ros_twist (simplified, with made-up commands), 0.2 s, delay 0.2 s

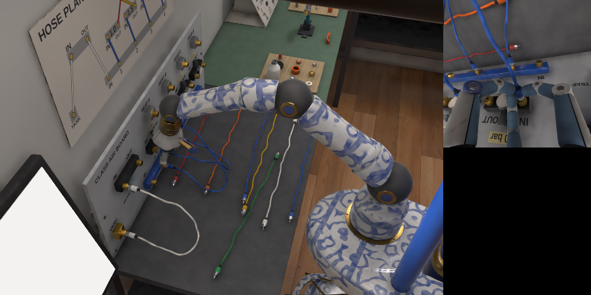R 703 112 976, 30 -11 -95, 48 87 5, 9, tips 0 -12 131, 8 12 133, -10 -4 130. Base. Camera 30 853 2029, 37 -58 -72, -85 -52 -1

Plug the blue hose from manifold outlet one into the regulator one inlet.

twist: {linear: {x: -0.034, y: -0.010, z: 0.025}, angular: {x: 0.00, y: 0.00, z: 0.00}}
gripper: {position: 0.021}
thumb: {thumb_x: 0.000, thumb_y: -0.028, thumb_z: 0.003}
index: {index_x: 0.028, index_y: 0.005, index_z: 0.000}
middle: {middle_x: -0.033, middle_y: 0.029, middle_z: 0.003}
cmd_vel: {linear: {x: 0.000, y: 0.000}, angular: {z: 0.00}}
